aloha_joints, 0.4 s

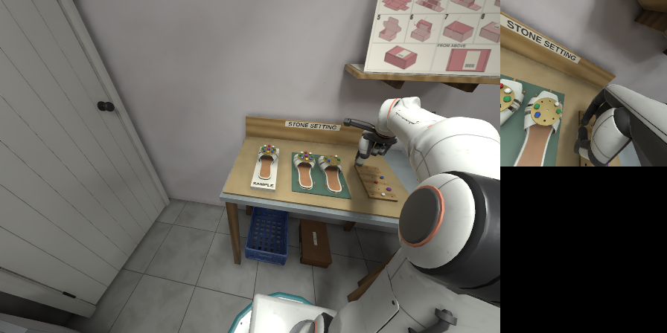R joints 18 6 94 -18 49 -5, 658 -182 926, 0 0 -100, 92 -39 0, 0, tips 24 51 155, 26 77 157, 9 63 91, -14 60 82, -31 58 74. Torso joints 287. Base. Camera 25 171 1364, 76 14 -64, 18 -98 0
[0.307, 0.112, 1.644, -0.316, 0.862, -0.082, 0.00, 0.024, 0.051, 0.155, 0.026, 0.077, 0.157, 0.009, 0.063, 0.091, -0.014, 0.060, 0.082, -0.031, 0.058, 0.074, 0.287, 0.000, 0.000, 0.000]

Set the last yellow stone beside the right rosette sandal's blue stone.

[0.167, 0.112, 1.675, -0.422, 0.853, 0.114, 0.00, 0.025, 0.055, 0.153, 0.027, 0.074, 0.155, 0.009, 0.064, 0.091, -0.014, 0.060, 0.081, -0.031, 0.058, 0.074, 0.287, 0.000, 0.000, 0.000]
